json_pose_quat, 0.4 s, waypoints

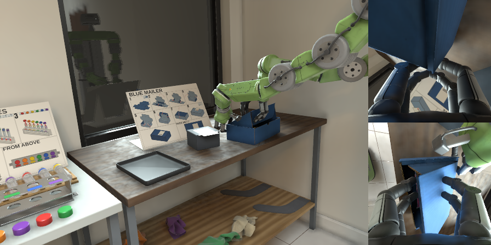R 615 58 124, 35 4 -94, 93 11 35, 51, tips 18 -33 147, 18 33 146, -18 33 147, -18 -33 147. L 750 108 54, 44 -45 -78, -8 84 -53, 0, tips 18 9 141, 18 -1 142, -18 -6 142, -18 4 142. Base. Camera -193 1088 426, 77 -59 -24, -62 -78 -7
{"right": {"position": [0.615, 0.058, 0.124], "rotation": [0.118, 0.654, 0.735, 0.135], "gripper": 0.051, "thumb": [0.018, -0.033, 0.147], "index": [0.018, 0.033, 0.146], "middle": [-0.018, 0.033, 0.147], "ring": [-0.018, -0.033, 0.147]}, "left": {"position": [0.750, 0.108, 0.054], "rotation": [0.206, -0.098, 0.938, -0.262], "gripper": 0.000, "thumb": [0.018, 0.009, 0.141], "index": [0.018, -0.001, 0.142], "middle": [-0.018, -0.006, 0.142], "ring": [-0.018, 0.004, 0.142]}, "base": [0.000, 0.000, 0.000]}

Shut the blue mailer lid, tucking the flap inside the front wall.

{"right": {"position": [0.608, 0.057, 0.109], "rotation": [0.150, 0.647, 0.728, 0.171], "gripper": 0.028, "thumb": [0.019, -0.026, 0.145], "index": [0.018, 0.024, 0.144], "middle": [-0.018, 0.023, 0.145], "ring": [-0.018, -0.023, 0.145]}, "left": {"position": [0.749, 0.108, 0.054], "rotation": [0.207, -0.097, 0.938, -0.262], "thumb": [0.018, 0.001, 0.139], "index": [0.018, 0.012, 0.135], "middle": [-0.018, 0.008, 0.135], "ring": [-0.018, -0.009, 0.135]}}
